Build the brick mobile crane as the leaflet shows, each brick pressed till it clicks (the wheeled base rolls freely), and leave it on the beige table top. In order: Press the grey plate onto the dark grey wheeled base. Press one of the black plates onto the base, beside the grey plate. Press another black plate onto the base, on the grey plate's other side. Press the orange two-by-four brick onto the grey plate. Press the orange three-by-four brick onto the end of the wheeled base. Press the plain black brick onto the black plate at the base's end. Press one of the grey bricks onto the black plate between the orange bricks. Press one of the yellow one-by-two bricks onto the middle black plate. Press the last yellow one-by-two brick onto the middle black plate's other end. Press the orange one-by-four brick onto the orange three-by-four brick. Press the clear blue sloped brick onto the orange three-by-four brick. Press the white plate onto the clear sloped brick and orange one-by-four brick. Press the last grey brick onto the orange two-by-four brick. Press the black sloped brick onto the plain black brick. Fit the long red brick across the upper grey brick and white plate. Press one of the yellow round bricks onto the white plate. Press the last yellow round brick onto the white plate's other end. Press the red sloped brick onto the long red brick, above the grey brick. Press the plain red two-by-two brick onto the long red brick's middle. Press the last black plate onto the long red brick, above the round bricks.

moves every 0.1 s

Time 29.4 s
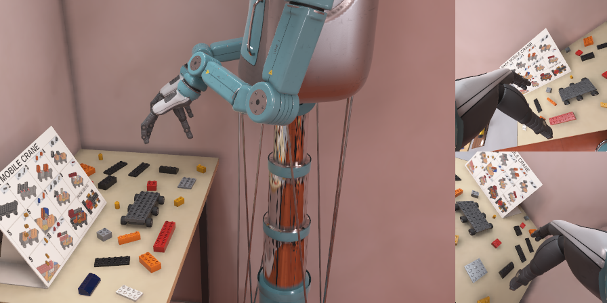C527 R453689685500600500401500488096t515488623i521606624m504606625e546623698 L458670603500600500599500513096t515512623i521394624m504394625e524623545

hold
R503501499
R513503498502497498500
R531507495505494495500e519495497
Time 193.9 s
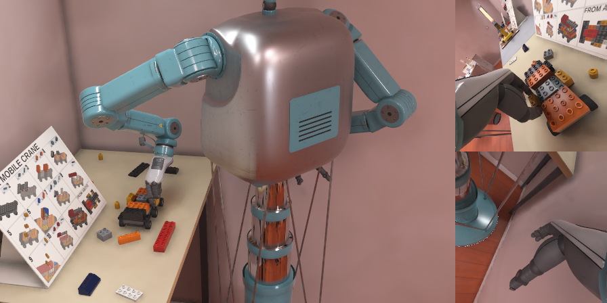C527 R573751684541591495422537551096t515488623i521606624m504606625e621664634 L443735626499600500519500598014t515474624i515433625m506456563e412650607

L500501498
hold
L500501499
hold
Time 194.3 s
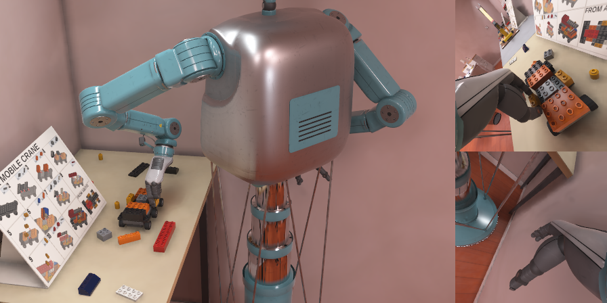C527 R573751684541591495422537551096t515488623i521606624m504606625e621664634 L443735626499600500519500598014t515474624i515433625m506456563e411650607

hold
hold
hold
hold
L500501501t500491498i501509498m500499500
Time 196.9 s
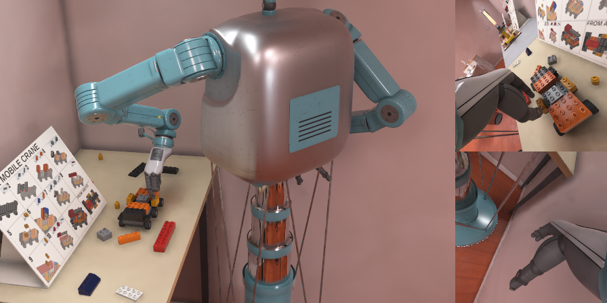C527 R573751684541591495422537551096t515488623i521606624m504606625e621664634 L443727626499600500519500598015t515475624i515433625m506457574e409646605

L500500500500500499500t500497500i500505500
hold
Lt500497500i500505500
Lt500497500i500505500
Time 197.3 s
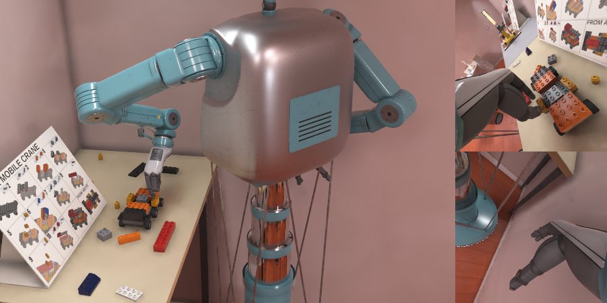C527 R573751684541591495422537551096t515488623i521606624m504606625e621664634 L443727626500600500519500598010t515472624i515437625m506457574e409646605

Li500505500
L500502500t500497500i501505500
L500505500t500497500
L500507500t500497500i500503500
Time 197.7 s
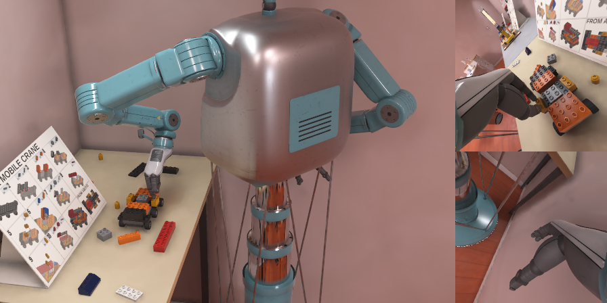C527 R573751684541591495422537551096t515488623i521606624m504606625e621664634 L443728626500600500519500598004t515469624i516443626m506457574e410647605

L500508501t500497500
L501508501t500496500
L500509501
L500509500t500495499i500502500
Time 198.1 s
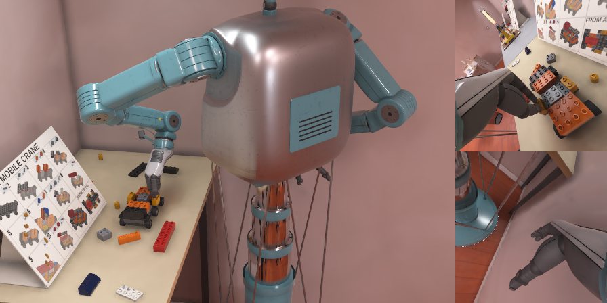C527 R573751684541591495422537551096t515488623i521606624m504606625e621664634 L443729626499600500519500598000t515468625i517448624m506457574e410647606

Lt501493498i501503499m500500498
L500505499t501492497i501504498m500500497
L499501498t501490497i501504498m500500497
L499496498t501489497i501505498m500500497
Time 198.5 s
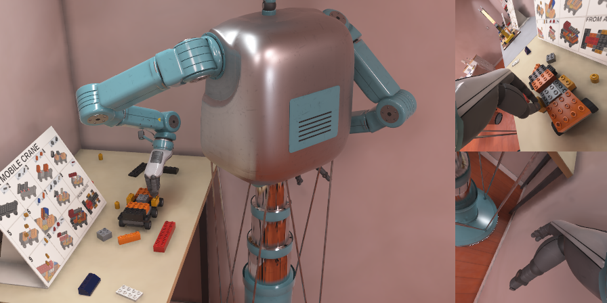C527 R573751684541591495422538551096t515488623i521606624m504606625e621664634 L442729626500600500519500598000t516463623i518451623m506457571e410647606

L500491499t500492498i500504499m500500497
L501492500t501493498i501505498m500500497
Lt500502501i499493502m500500504
Lt500500501i499497501
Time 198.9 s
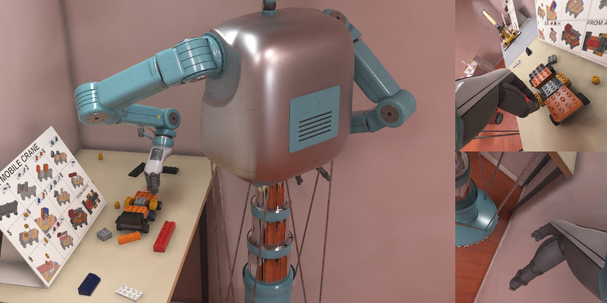C527 R573751684541591495422537551096t515488623i521606624m504606625e621664634 L443727626500600500519500598000t515462623i517448624m507457571e409646605

Lt501492498i501505498m500500502
Lt500501501i500498501m500500502
L500496500t499505501i499494502
L500490500t499519502i498479503
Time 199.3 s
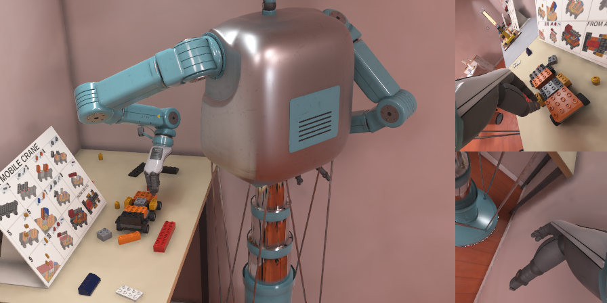C527 R573751684541591495422538551096t515488623i521606624m504606625e621664634 L443726626500600500519500598000t515464624i516444626m506457574e409646605

L500487500t499532501i498470501
L500488500t500532500i499468500
L500492500i500477498
hold
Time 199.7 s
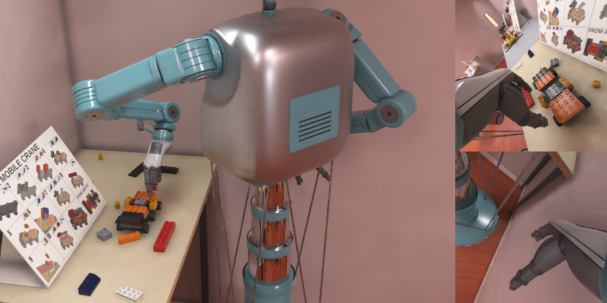C527 R573751684541591495422537551096t515488623i521606624m504606625e621664634 L443721626500600500519500598048t515497625i515410626m507457574e408644604

hold
L500500500
hold
B499500500
B495503500
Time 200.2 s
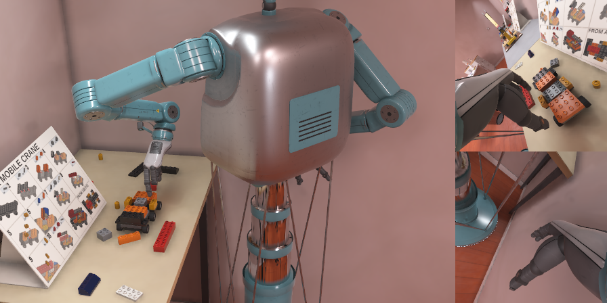C527 R573751684541591495422538551096t515488623i521606624m504606625e621664634 L443721626500600500519500598052t515499625i515408625m507457574e408644604

B487509500
B477516500
B467522499
B459526499
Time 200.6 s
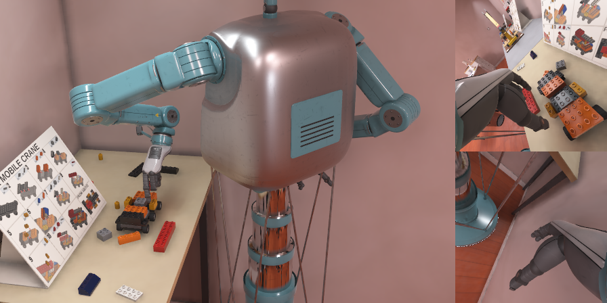C527 R573751673541591495422538551096t515488623i521606624m504606625e622664623 L443721615500600500519500598052t515499625i515408625m507457574e409644593

B453530499
B449533499
B446535499
B446535499
